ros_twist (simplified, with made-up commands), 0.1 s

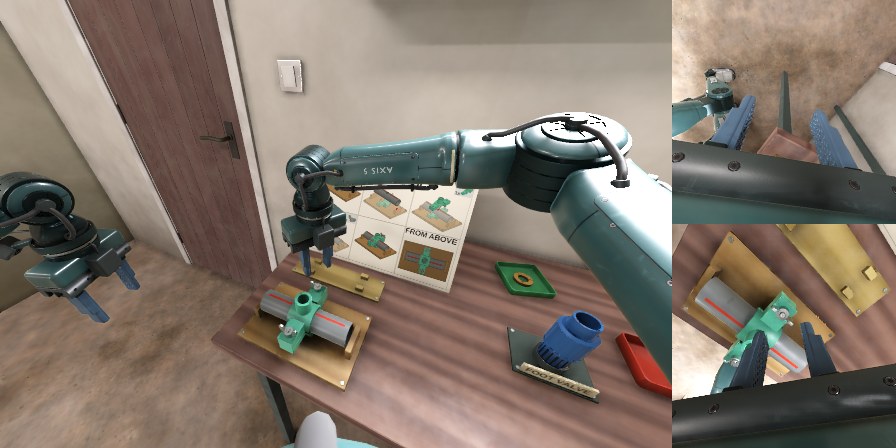R 477 10 146, 0 0 -100, 47 -88 0, 36. L 422 376 137, -1 0 -100, 99 -15 0, 60. Base. Camera 117 -5 502, 82 -5 -58, -6 -100 0

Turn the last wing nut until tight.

right_twist: {linear: {x: -0.056, y: -0.113, z: 0.106}, angular: {x: 0.00, y: 0.00, z: 0.00}}
right_gripper: {position: 0.071}
left_twist: {linear: {x: 0.000, y: 0.000, z: 0.000}, angular: {x: 0.00, y: 0.00, z: 0.00}}
left_gripper: {position: 0.060}
cmd_vel: {linear: {x: 0.000, y: 0.000}, angular: {z: 0.00}}
